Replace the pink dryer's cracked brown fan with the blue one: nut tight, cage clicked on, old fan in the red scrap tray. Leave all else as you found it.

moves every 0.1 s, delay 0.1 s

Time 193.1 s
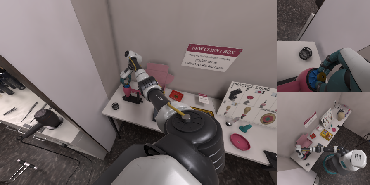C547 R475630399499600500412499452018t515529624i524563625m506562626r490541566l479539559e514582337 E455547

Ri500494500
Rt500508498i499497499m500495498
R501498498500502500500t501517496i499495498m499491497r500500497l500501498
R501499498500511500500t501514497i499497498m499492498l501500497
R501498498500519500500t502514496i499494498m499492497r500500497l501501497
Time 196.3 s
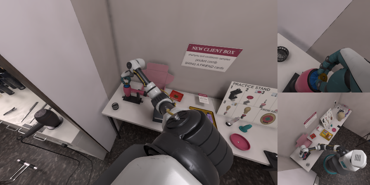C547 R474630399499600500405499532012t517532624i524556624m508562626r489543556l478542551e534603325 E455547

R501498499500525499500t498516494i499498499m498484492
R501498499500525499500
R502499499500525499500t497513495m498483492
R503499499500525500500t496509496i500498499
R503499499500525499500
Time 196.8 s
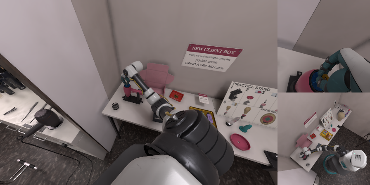C547 R474630399499600500423499564005t519538622i522553622m508562626r489543556l478542551e534609320 E455547

R504499499500526499500
R504499499499526499500t499510497m497484493
R504499498499526499500t499511496m496483492
R504499498499525498500m496482491
R504500498500525498500t499509497m497481491
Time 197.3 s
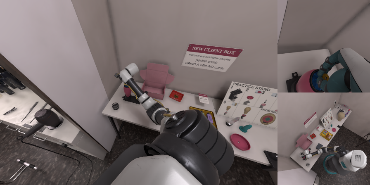C547 R474630399498600500459499591004t517538622i522551622m508564627r489543556l478542551e527613315 E455547

R504500498500523498500m499482492
R505500498499516498500t498508498
Rt499511496m500490496
Rt499511496i499498500m500490496
Rt499511496i499496500
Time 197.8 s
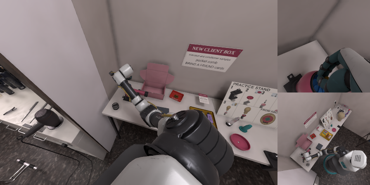C547 R474629399498600501488499599000t518541622i523552622m506558624r489543556l478542551e519614313 E455547

R501498498500500500500
Rm498489496
Rt499511496i499494498m498488496
Ri499493498
hold
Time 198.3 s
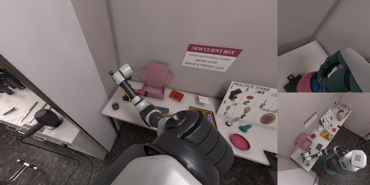C547 R473629399497600501488499599000t518544621i523553624m507556625r489543556l478542551e517614313 E455547

Rt499511495i499492497m499489495
Rm499489495
R504500496t499507497i499494498m499492497l500500501
R507502496499500498500t498494500i500505500m499502499r501498503l500500503
R508502496t497481503i501515501m500513500r500498505l501498506
Rt496477503i501517501m500515500r500498509l501498507
R505501496499499499500t493473505m500514501
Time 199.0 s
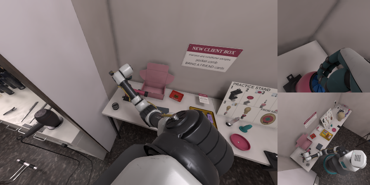C547 R474629399498600501488499599000t521545620i524559625m506558625r490541559l478541554e518614312 E455547

Rt490470504m500506500r500500504l501499503
Rt489468504i499501500r500500502l500500501
Rt494485501
R499499499500486500500t500503500
R498499500500465500500t503510500
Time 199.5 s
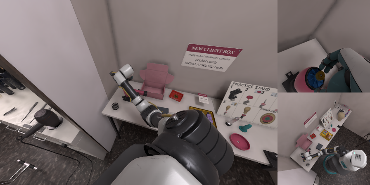C547 R475630399499600500488500599042t513514624i524571626m506571625r490540566l479539559e518614313 E455547

R500499500501449499500
R501498499501443500500t502505500
R500497498501442500500
R500496498500443501500
R499496498500444501500
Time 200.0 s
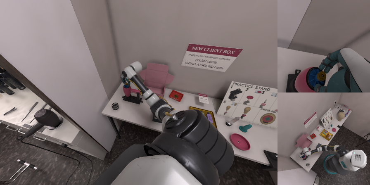C547 R475631399500600500423500564033t515523624i523571626m506571625r490540566l478539559e533608320 E455547

R499497499500445501500
R499497499501450501500
R499497499500458501500
R500497498500465501500
R500498498500469500500
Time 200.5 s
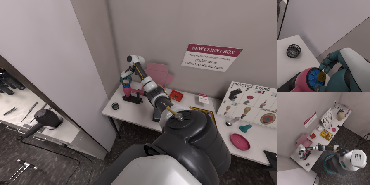C547 R475630399500600500401500485033t515523624i523571626m506571625r490540566l478539559e525594332 E455547

R501498497501475500500
R500497496501486500500
hold
hold
hold
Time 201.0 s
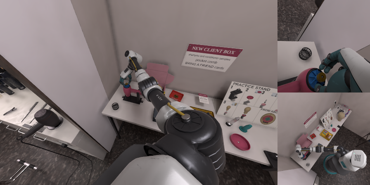C547 R475630399499600500412499453033t515523624i523571626m506571625r490540566l478539559e514582337 E455547

R500498498
hold
Rt500504500i500494500m500495500
hold
Rt500504500i500494500
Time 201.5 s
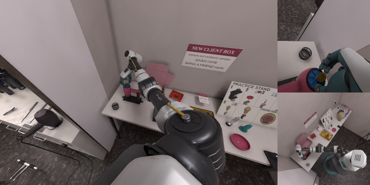C547 R475630399499600500412499453032t515523624i523570626m506570625r490540566l478539559e514582337 E455547

R500498497t500504500i500494499m500495500
Rt500504500i500494500m500495500
Rt500504500i500494500
R500498498t500504500i500499500m500495500
R500498498500501500500t500502499i500498499m500499499
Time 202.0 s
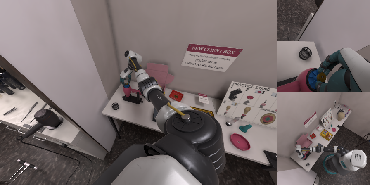C547 R475630399499600500412499453017t515529624i524561626m506562625r490540566l478539559e514582337 E455547

R500499498500506500500t501510497i499494498m500496498r500500498l501500499
R501499498500515500500t501517494i498490496m499493496r500500497l501500497
R501498498500519500500t501515496i499492498m499494498
R501497497500513500500t502516495i499491497m499493497r500500497
Rt504516495m500492497r500500497l501500498
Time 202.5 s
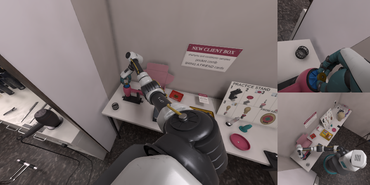C547 R475630399499600500407499464014t514531624i524559625m506561625r490540564l479539558e520589334 E455547

R499498498t504513496i498493497m500493497l501501498
Rt505514496r500500497l500501498
Rt505516495i498492497m500492497l500500498
R500497498500501500500t505520493i498490497m500491496r500501497l500500498
R500498498500509500500l500501498
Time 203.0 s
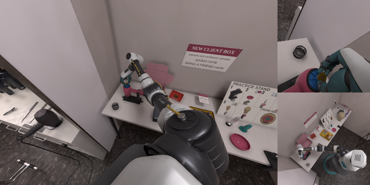C547 R475630399499600500404499471014t513531624i524559625m506561625r490540560l479540554e521590334 E455547

R500498498500518500500r500501498l500501498
R500498498500524500500t506519493r500501498
R500498498500526500500
R500498498500527500500
R500498498500526500500t508520494m499490496r500501499l500501499
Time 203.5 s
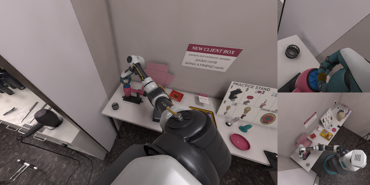C547 R474630399500600500400500499013t512532623i524558625m507562625r490541557l478541552e528597330 E455547

R500498499500521500500
R500498499500514500500t504519494i499494498m499488495r499502499
R500498499500510500500t500515495m499487495
R501498499500509500500t496508497i500499500
R501498499500509500500t494507497i500499499m499487494
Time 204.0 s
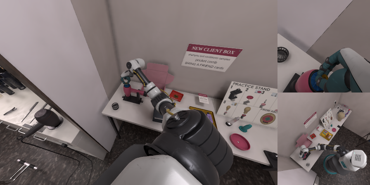C547 R474630399499600499404499530002t522540622i523552623m506561625r490543556l478542551e534602326 E455547

R502499499500509500500t494509497i499496499
R502499499500514499500t495511496i499496498
R502499500500521499500t496512496i499496499m500486494
R502499500500525499500m500485494
R503499500500526499500
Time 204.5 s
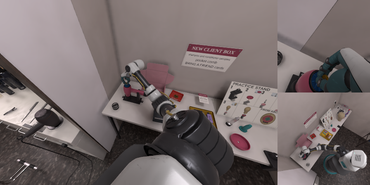C547 R474630399499600499413499549003t519538623i522550623m506562625r490543556l478542551e535606323 E455547

R504499500500526499500t498515494i499496499m499487495
R504499499500527499500
R504499499500527499500
R504500499500527499500
R505500499500527498500
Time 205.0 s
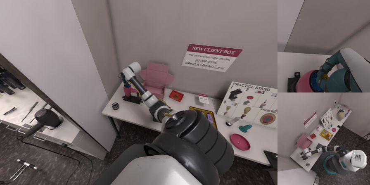C547 R474630399498600500442499581002t518539622i522550624m508563626r490543556l478542551e531611318 E455547

R505500499499527498500
R505500499499527498500t500514495m497483493
R505500498499526498500m497484494
R506501497499518498500t499513495
Rt498515494i499494497m499485494
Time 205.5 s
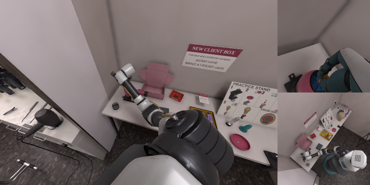C547 R474629399498600500481499598001t519540622i522551624m507562626r490543556l478542551e520614313 E455547

R505501498499503498500
Rm499484493
hold
R504500497
R504498497
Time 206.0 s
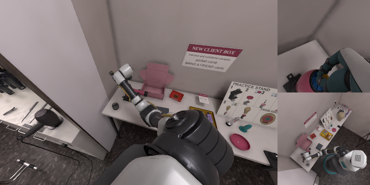C547 R474629399498600500489499599002t519540623i522551624m508563627r490543556l478542551e518614313 E455547

R504495498
R504493498
R504490498500500499500
R503487498
R503487498
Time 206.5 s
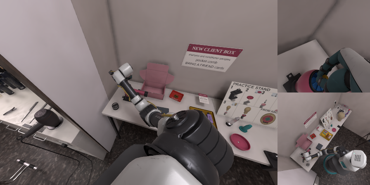C547 R474628399498600500489500599000t519540623i522551623m507561626r490543556l478542551e518614313 E455547

R503491498t498514494
Rt498512495m499491496
Rt499512495i499492497m499491496
Rt500512495i499491497
Rt498496502i501500501m500502503r500498508l501497506
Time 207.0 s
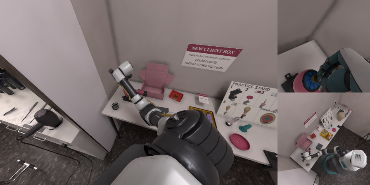C547 R475625399499600500489500599000t517543622i523552624m506550622r490543556l478542551e517613314 E455547

Rt498498502i501498501m500501503r500497510l501497509
Rt498499502
Rt499502501m500499501
Rt500501500m500501500
R498490496501497499500t500497501i500504501m500505501
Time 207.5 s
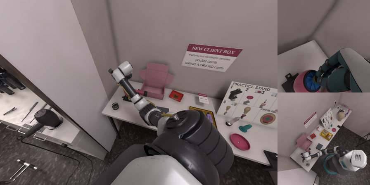C547 R475625399499600500489500599000t515541624i524551626m506551625r490540566l479539559e516613314 E455547

R494479492501493498500t499481501i501519502m501520502
R485476484502484495500t499466500i501531501m500529501
R475485475503474491500t500466499i500530500m500530500
R469498468506466489500i499524498m499523499
R469507467507463489500m500513499
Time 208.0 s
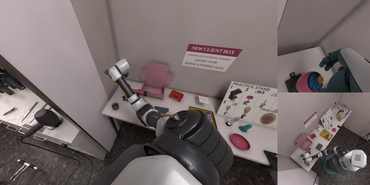C547 R468619393507600504464499593058t515509625i525582627m506582626r490540566l479539560e512612313 E455547

R473517470509461491500
R477525474511460492500
R483534478513461494500
R485539480513461496500
R487541481514460496500
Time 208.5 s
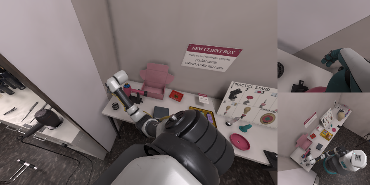C547 R457630381511595529415494552074t515502624i524591626m507591626r490540566l479539560e512620301 E455547

R487542482514460496500
R488542482514461497500
R488542483514462497500
R489541484513464497500
R490539487511469497500
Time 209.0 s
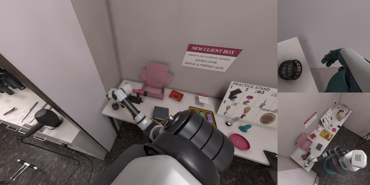C547 R450650374490586551401496488074t515502624i524591626m507591626r490540566l479539560e523626293 E455547

R494533491507478498500
R497528495504489499500
R499518498502496500500
hold
R500500499
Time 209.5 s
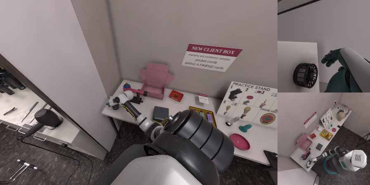C547 R447665371479581554407500463074t515502624i524591626m507591626r490540566l479539560e524627292 E455547

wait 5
R499499500
hold
hold
hold
R500509498
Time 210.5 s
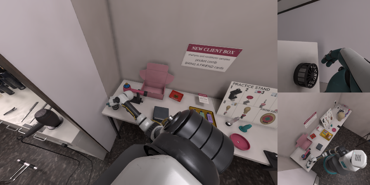C547 R447665371478581554407500463074t515502624i524591626m507591626r490540566l479539560e524626292 E455547

R500519496499500500500
R500522496
R500516497
R500511498
R500508498
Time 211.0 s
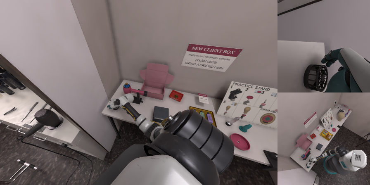C547 R447673371478582554407500463074t515502624i524591626m507591626r490540566l479539560e524627291 E455547

hold
R499500499
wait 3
Rt500507500i500496500m500495500
hold
Ri500496500m500495500
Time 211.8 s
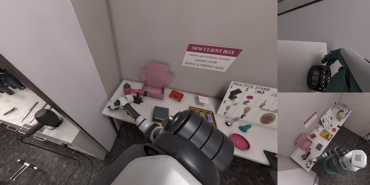C547 R447675371478582554407500463072t515503624i524591626m507590626r490540566l479539560e523627291 E455547

Rt500505500i500496500m500495500
Rt500505500i500496500m500495500
Rt500505500i500496500m500495500
Rt500499500i500495500m500498500
Ri500495500m500500499
Ri500495500
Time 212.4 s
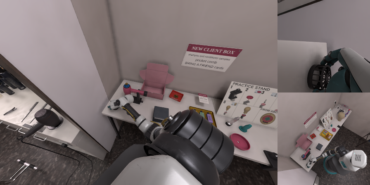C547 R447675371478582554407500463057t515511624i524583626m506583626r490540566l479539560e523627291 E455547

Rt500513500m500494499r500500499l500500499
Rt501526496i499492499m500488498r500500497l501500497
Rt503535493i498487498m499484497
Ri498486498r500500497
Rt503533492i498483497m499482496r500500497l501500497
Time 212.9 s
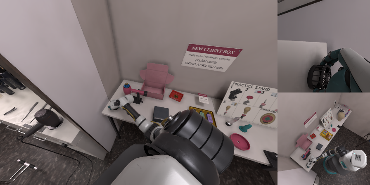C547 R447675371478582554407500463053t515513624i524581626m506582625r490540563l479539557e523627291 E455547

Rm500482496
Rr500500497
Rt502533492r500501497l500500498
R500496499
R501482499
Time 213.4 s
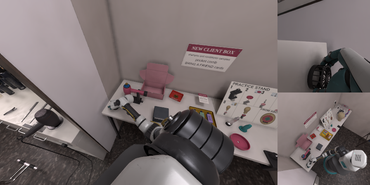C547 R447675371478582554407500463053t515513625i523580625m506581625r490540559l479539554e523627291 E455547

R503465499500501500500i499484498m500483496r500501498l500501498
R511449500500503500500
R519440500500505499500
R524436500500506499500
R525432500500506500500r500501499l500501499
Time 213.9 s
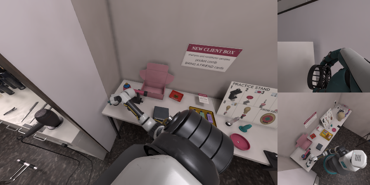C547 R452655371481582555405500467053t515513625i524581625m506581625r490541557l478540552e529627292 E455547

R526432500500507500500
R526432501500507500500
R526436509500507500500
R526442520500507500500
R524459538500507500500
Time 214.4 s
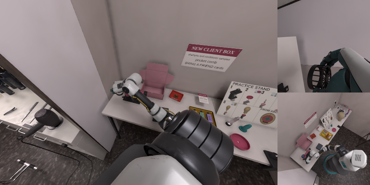C547 R465623374487581557402500478053t515513625i524581625m506581625r490542556l478541551e544620304 E455547

R520476552500507500500
R516493557500506500500
R512502550500505500500
R507512530
R502517512
